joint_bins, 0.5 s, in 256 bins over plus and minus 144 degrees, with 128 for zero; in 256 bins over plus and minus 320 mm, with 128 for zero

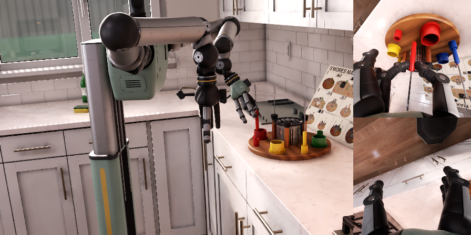R joints 156 74 -146 140 -85 17 59, 338 -359 192, 0 0 -100, 0 100 0, 126, tips 0 -75 145, 23 74 147, 0 74 147, -23 74 147. L joints 98 30 -103 132 -69 -36 78, 489 39 141, 54 -24 -81, 35 94 -4, 7, tips 0 13 144, 23 -78 145, 0 -12 145, -23 -78 145. Torso joints 824. Base. Camera 455 -1612 573, -16 95 -26, 99 15 -7

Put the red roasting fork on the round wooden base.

128 128 128 128 128 128 128 255 128 128 128 128 128 128 128 128 128 128 128 128 131 117 123 125 128 128 139 0 128 128 128 128 128 128 128 128 128 128 128 128 128 128 128 128
